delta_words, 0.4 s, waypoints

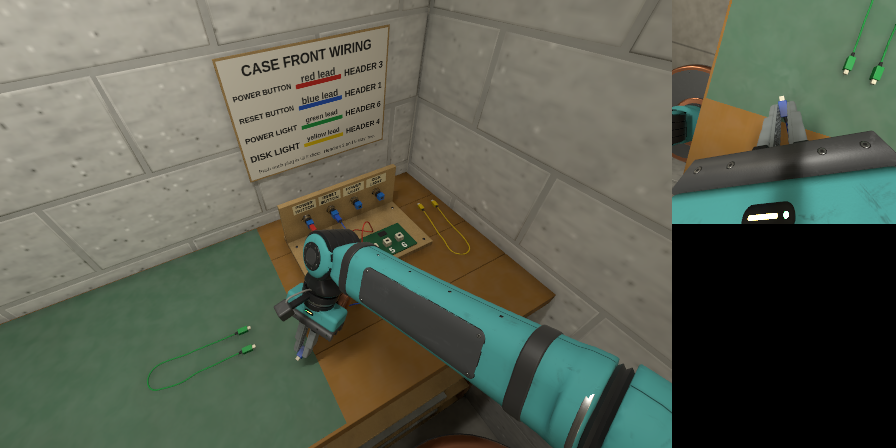R -97 602 254, -31 88 -35, -83 -7 56, 11. Camera 658, -4 71 71, 100 5 0

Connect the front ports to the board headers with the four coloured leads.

R right 34 up 34 away 77 tipaway 31 ccw 17 tipright 3 close 11
